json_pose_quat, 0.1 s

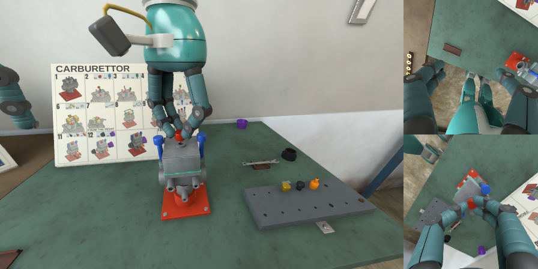R 401 -9 186, 1 0 -100, 71 70 1, 8, tips 0 -13 145, 12 12 146, -12 11 146. L 369 239 221, 0 -1 -100, 35 -94 1, 95, tips 0 56 146, 12 -55 147, -12 -56 147. Base. Head -9 29. Camera 198 -14 284, 87 -13 -48, -15 -99 0
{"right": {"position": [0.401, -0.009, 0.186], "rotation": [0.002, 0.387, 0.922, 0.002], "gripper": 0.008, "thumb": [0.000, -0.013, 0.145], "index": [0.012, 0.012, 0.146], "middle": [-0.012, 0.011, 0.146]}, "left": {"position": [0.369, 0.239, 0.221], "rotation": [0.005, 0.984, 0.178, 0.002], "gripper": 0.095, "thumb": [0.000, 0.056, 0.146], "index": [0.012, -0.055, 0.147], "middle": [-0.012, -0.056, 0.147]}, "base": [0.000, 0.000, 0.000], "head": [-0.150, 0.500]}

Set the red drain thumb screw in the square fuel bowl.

{"right": {"position": [0.401, -0.009, 0.182], "gripper": 0.000, "thumb": [0.000, -0.002, 0.140], "index": [0.012, 0.003, 0.143], "middle": [-0.012, 0.002, 0.142]}, "head": [-0.147, 0.499]}
